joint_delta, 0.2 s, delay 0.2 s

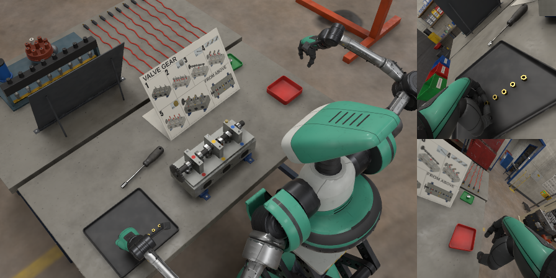R joints 125 87 -91 114 -102 85 -140, 472 -400 251, -1 0 -100, 97 -26 -1, 22, tips 15 21 124, 16 72 125, 6 44 74, -10 40 66, -21 39 60. L joints 138 124 -130 112 71 -57 -4, 382 521 0, 0 0 -100, -100 -4 0, 1, tips 18 -34 106, 19 -56 108, 7 -45 63, -10 -43 56, -22 -42 51. Torso joints 227. Base. Camera -257 697 1404, 47 -38 -80, -65 -76 -2

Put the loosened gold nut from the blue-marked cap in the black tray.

Rt500500500i500500500m500500500r500500500l500500500 L495501503504494503515506t500505500i499495500m500501501r500500500l500500500 B500500500
